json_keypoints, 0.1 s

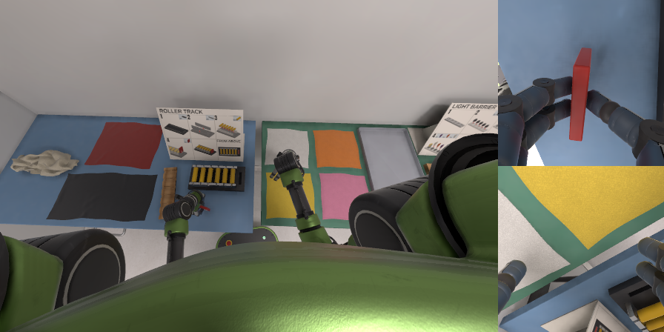R 427 -212 927, 10 10 -99, -75 67 -1, 99, tips 0 -59 145, 12 58 147, -12 57 146. L 309 191 877, 0 1 -100, 89 -45 0, 6, tips 0 11 144, 12 -12 146, -12 -12 147. Base. Head -9 66. Camera 90 -9 1764, 40 -6 -91, -15 -99 0
{"right": {"points": [414.6, -223.8, 1045.8, 471.4, -251.6, 927.7, 382.4, -172.2, 926.3], "thumb": [0.0, -58.9, 145.4], "index": [11.5, 57.5, 146.6], "middle": [-11.5, 57.5, 146.4]}, "left": {"points": [308.3, 190.7, 997.0, 320.0, 185.5, 877.0, 297.0, 197.1, 877.0], "thumb": [0.0, 10.8, 144.4], "index": [11.5, -12.2, 146.3], "middle": [-11.5, -11.8, 146.5]}, "base": [0.0, 0.0, 0.000], "head": [-0.149, 1.149]}

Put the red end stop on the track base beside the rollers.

{"right": {"points": [414.6, -223.7, 1045.8, 471.6, -251.8, 927.7, 382.2, -172.0, 926.3], "thumb": [0.0, -59.1, 145.4], "index": [11.5, 57.9, 146.6], "middle": [-11.5, 57.8, 146.4]}, "left": {"points": [312.9, 176.8, 1018.9, 321.7, 172.2, 898.9, 304.6, 182.6, 898.9], "thumb": [0.0, -12.4, 131.5], "index": [11.5, 5.8, 137.7], "middle": [-11.5, 8.2, 137.6]}}
